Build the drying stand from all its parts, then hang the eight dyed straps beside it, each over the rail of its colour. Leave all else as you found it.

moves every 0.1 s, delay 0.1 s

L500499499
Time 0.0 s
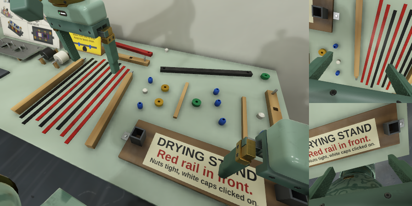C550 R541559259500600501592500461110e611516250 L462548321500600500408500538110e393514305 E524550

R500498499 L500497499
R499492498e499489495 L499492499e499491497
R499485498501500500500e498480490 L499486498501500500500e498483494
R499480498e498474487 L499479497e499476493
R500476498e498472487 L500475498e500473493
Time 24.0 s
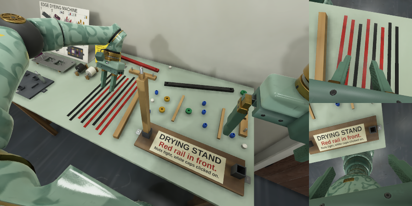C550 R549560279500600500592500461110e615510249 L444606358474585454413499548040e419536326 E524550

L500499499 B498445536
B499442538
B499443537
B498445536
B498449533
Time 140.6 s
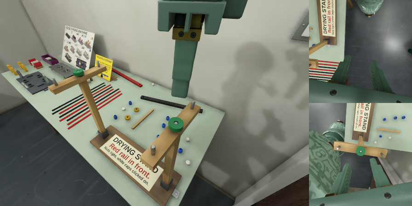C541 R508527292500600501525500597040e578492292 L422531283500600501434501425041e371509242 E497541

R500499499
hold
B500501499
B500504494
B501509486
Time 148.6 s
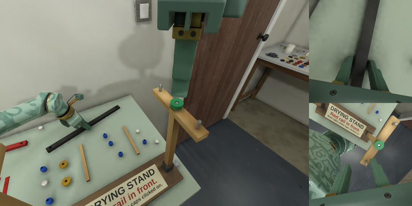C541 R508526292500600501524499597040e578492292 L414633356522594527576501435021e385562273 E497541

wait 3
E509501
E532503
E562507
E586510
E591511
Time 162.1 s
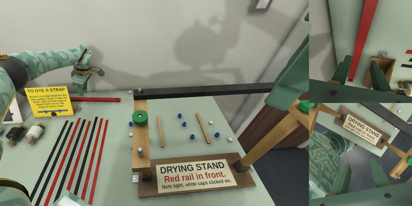C544 R537525282500600501566499575040e598491250 L399620387467594500500500400040e406547319 E524545

L499504500
hold
hold
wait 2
L503510502500499501500
L504519504
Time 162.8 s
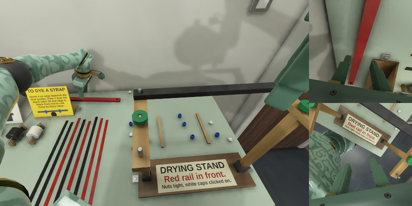C544 R537525282500600501566499575040e598491250 L399623388466594500501501400040e408549320 E524545

L504518503
L501511501
L500510500
L500511499
L500508500
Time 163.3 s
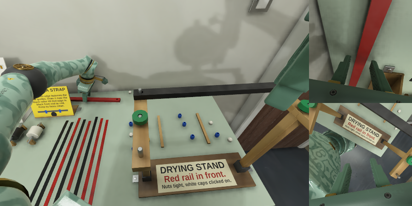C544 R537525282500600501566499575040e598491250 L400631389466594500501500400040e413554321 E524545

L500505500
hold
hold
L499499500500500500460
hold
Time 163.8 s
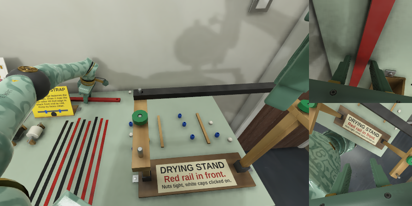C544 R537525282500600501566499575040e598491250 L400632389466594500501500400023e414555321 E524545

hold
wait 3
E491500
E468499
E440498
E422497
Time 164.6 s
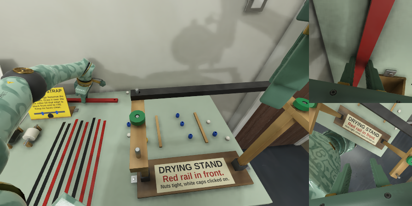C544 R533525285500600501560499580040e596491257 L389632381466594498508500400021e407555315 E520544

E425497
E449498
hold
hold
hold
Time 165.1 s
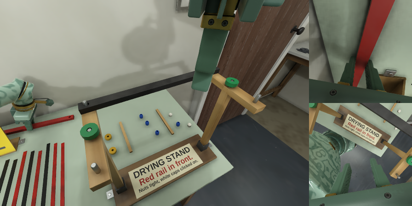C544 R515526292500600501534499594040e584491284 L349633341468594487538500407021e386555283 E503544

hold
hold
hold
R514501498 L505484501
R529504498 L511468503500501500500
R540507498500500499500 L520460506500502500500
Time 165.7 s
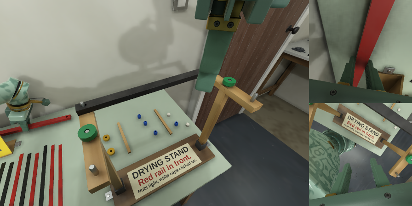C544 R520526292500600501533499594040e590493283 L350626341468594488537501407021e383550280 E502544

R545510498499500499500 L528458509500502499500
R546511499499500499500 L534461511500502499500
R545512499 L539464511500502499500
R545513497 L542466509500502499500
R545514496499499499500 L543467506501502499500
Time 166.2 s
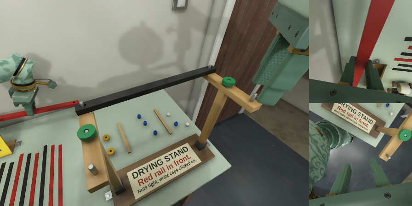C544 R545533292501600500533500594040e611501273 L369605347468594490534501406021e383539281 E502544

R545514496 L544469503
R544514495500500499500 L544470500
R543516495501501500500 L545470497
R542516494 L545470495
R536514494 L546471492500499499500
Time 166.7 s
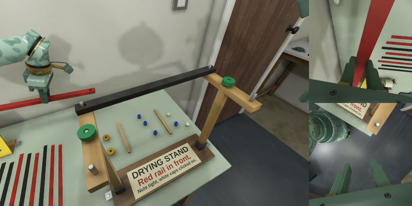C544 R569542290500600500533500594040e628512257 L393588348468594491533502405021e386529284 E502544

R527511495500500500500 L545472490
R514506498 L544472488499498499500
L545472486499498499500
L544473485499498499500
L544473483499498499500
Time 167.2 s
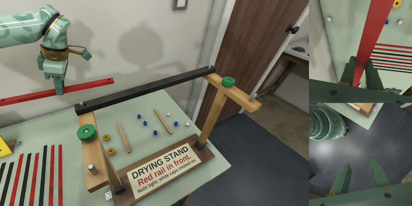C544 R576545289500600500533500594040e632517252 L418573342470595490536501407021e393520287 E502544

L544473482499498499500
L543473481500498500500
L543473480500497500500
L542473479499497500500
L542473478499498500500
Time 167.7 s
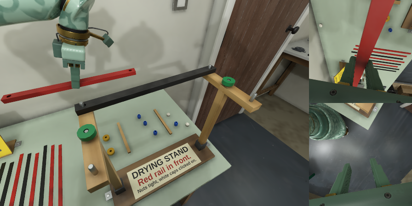C544 R576545289500600500533500594040e632517252 L442558332470595488540501408021e403510291 E502544

L542474478499498500500
L542476477499498500500
L542476476500498500500
L542477475500498500500e530479498
L542478474499498500500e532478496
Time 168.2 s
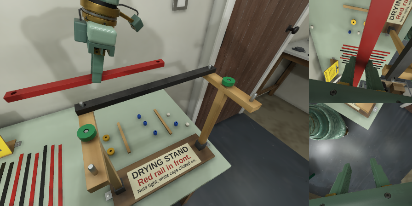C544 R576545289500600500533500594040e632517252 L466545319470594486543501410021e418500292 E502544

L542480473499498500500e533480495
L543482472500498500500
R500500499 L543486472
L544490471499499500500
L545494471499498500500e538493495
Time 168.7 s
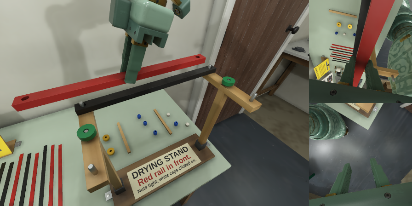C544 R576545289500600500533500594040e632517252 L490537305470594485546500411021e438493291 E502544

L545497471
L544501470
L541506471499499499500
L531512478
L520516486
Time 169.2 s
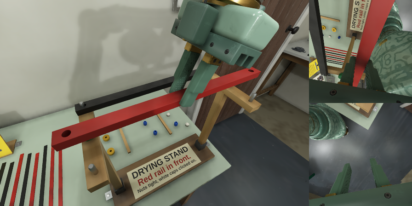C544 R576545289500600500533500594040e631517252 L512539290470594483548500412021e457494290 E502544

L509511493
hold
hold
hold
L499501497500500501500
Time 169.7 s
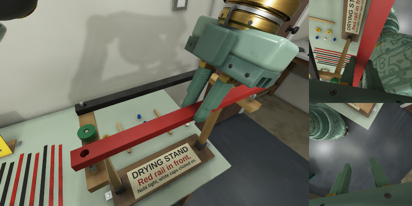C544 R576545289500600500533500594040e632517252 L515542288470594483548499412021e459497291 E502544

L497502495499500502500
L498502496499500502500
L499503499
L500505500500500501500
L500506500
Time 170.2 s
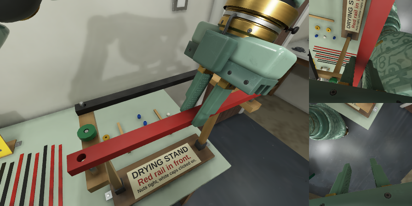C544 R576545289500600500533500594040e632517252 L514544287468593482548499412021e460497291 E502544

L501504500
L502502500
L502502500501500499500
L501504500501500497500
L499506499501500497500
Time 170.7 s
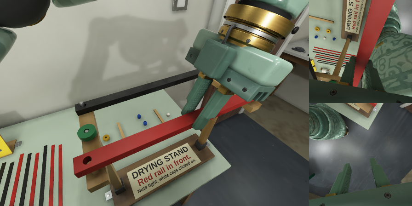C544 R576545289500600500533500594040e631517252 L515546288469594483548500412021e459499293 E502544

L498507499
L499508499
L500508499
L500506500
L499504500
